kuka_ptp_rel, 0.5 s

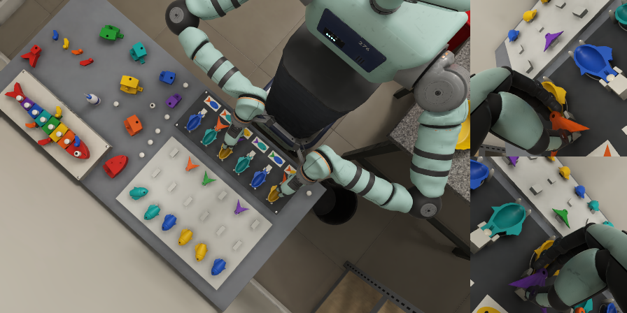R joints 70 46 -76 120 60 -98 120, 467 -72 838, 2 3 -100, 100 6 2, 19, tips 13 20 105, 21 51 106, 5 53 106. L joints 51 53 -57 125 59 -102 110, 463 145 838, 0 -3 -100, -100 -3 0, 21, tips 13 -19 105, 20 -53 105, 5 -53 105. Torso joints 219. Base. Camera 569 23 1838, -7 -6 -100, -67 74 0

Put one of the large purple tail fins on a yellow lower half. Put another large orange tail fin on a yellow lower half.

R: PTP_REL {A1 -0.06, A2 -1.03, A3 -0.81, A4 -0.09, A5 -1.45, A6 -1.99, A7 1.23}
R: GRIP(24.3)
R: SET_thumb({thumb_x -0.5, thumb_y -13.4, thumb_z 2.6})
R: SET_index({index_x 1.5, index_y 8.5, index_z 1.8})
R: SET_middle({middle_x 0.0, middle_y 8.6, middle_z 2.6})
L: PTP_REL {A1 0.63, A2 -0.64, A3 -1.86, A4 -0.02, A5 -2.59, A6 -1.61, A7 1.25}
L: GRIP(25.5)
L: SET_thumb({thumb_x -0.6, thumb_y 13.1, thumb_z 2.3})
L: SET_index({index_x 1.3, index_y -8.0, index_z 1.3})
L: SET_middle({middle_x 0.1, middle_y -5.7, middle_z 1.1})
